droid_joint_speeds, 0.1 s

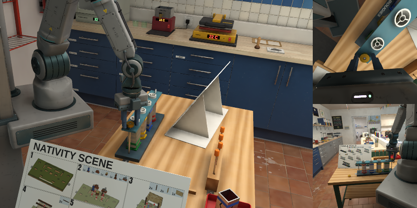R joints 81 19 30 139 -22 26 -117, 253 -264 152, 0 -1 -100, 100 -9 0, 39. Torso joints 575. Base. Camera -243 -1072 714, 54 71 -45, 82 -57 8

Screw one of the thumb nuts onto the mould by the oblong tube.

[0.12, 0.02, 0.19, 0.02, -0.23, 0.01, -0.77, 0.65, 0.000, 0.000, 0.000, 0.00]
